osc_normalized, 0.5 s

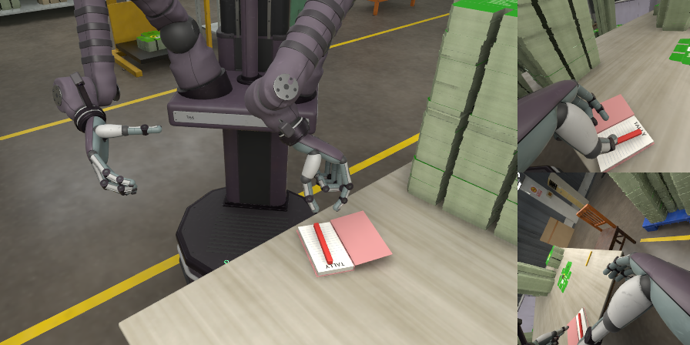R 596 -126 192, 13 98 -13, 89 -17 -43, 114, tips 15 -24 137, 21 109 141, 4 109 141, -13 110 136, -28 111 118. L 599 246 104, 40 10 -91, 26 -97 0, 14, tips 15 -20 140, 15 -64 141, 6 -35 80, -9 -32 70, -22 -32 62. Camera 1272 195 640, -82 -11 -57, -13 99 0

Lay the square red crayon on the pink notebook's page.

[0.000, 0.000, 0.000, 0.000, 0.000, 0.000, -1.00, 0.000, 0.000, 0.000, 0.000, 0.000, 0.000, 0.000, 0.000, 0.000, 0.000, 0.000, 0.000, 0.000, 0.000, 0.000, -0.119, -0.012, 0.154, 0.000, 0.000, 0.000, 0.74, 0.000, 0.000, 0.000, 0.000, 0.000, 0.000, 0.000, 0.000, 0.000, 0.000, 0.000, 0.000, 0.000, 0.000, 0.000]
